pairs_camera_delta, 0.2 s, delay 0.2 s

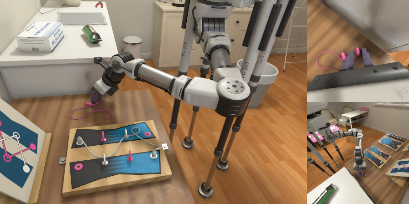R -231 -21 854, -58 50 65, 41 -51 76, 26. Base. Camera 505, 6 -81 -58

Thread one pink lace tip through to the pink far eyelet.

rotation rx=+0.0 ry=+0.0 rz=-0.1 grip=-26 | base forward=+0 left=+0 turn_left=+0.0
